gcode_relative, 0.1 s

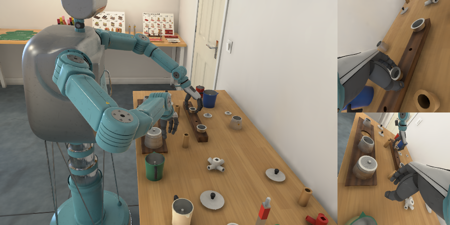R 399 -164 942, 0 0 -100, 62 78 0, 34, tips 15 22 125, 21 71 125, 4 71 125. L 598 206 857, 0 0 -100, -84 54 0, 45, tips 15 -14 125, 21 -74 125, 4 -74 126. Base. Camera 242 -1055 1532, 15 87 -48, 99 -14 5

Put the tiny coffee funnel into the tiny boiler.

T1 G91 G1 X9.7 Y-21.3 Z-2.2 A0.1 B0.0 C-4.0 S33.8
T2 G91 G1 X0.0 Y0.0 Z0.0 A0.0 B0.0 C0.0 S36.3
T2 M100 (thumb) -0.5 -2.1 0.0
T2 M100 (index) 0.0 1.6 0.0
T2 M100 (middle) 0.0 1.8 0.0
